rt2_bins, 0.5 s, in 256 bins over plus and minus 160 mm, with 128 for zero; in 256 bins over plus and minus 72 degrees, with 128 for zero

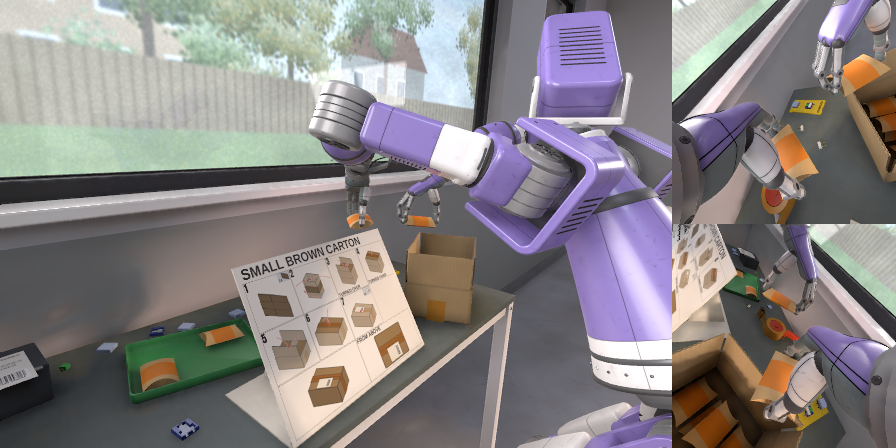R 504 -64 252, -1 0 -100, 58 82 0, 84, tips 15 0 124, 21 99 126, 4 99 126, -13 98 121. L 550 132 267, 0 0 -100, -81 59 0, 84, tips 15 3 124, 21 -96 125, 4 -96 125, -12 -93 122. Base. Camera -233 790 477, 79 -58 -22, -59 -81 2

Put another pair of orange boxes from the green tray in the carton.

0 128 128 128 128 128 128 72 127 128 128 128 128 128 128 128 128 128 128 128 128 128 128 128 128 128 71 128 128 128 128 128 128 128 128 128 128 128 128 117 92 124
